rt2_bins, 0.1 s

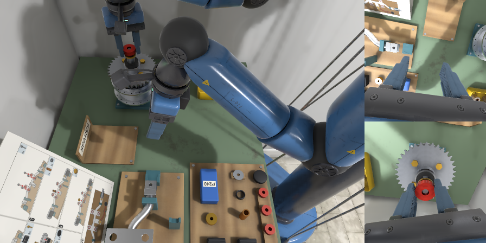R 586 22 200, 0 0 -100, 80 60 -1, 35. L 419 229 211, 24 8 -97, 32 -95 0, 60. Base. Camera 273 512 676, 16 -54 -83, -94 -33 4

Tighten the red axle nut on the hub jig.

0 128 128 128 128 127 83 176 128 128 128 128 128 128 93 128 128 128
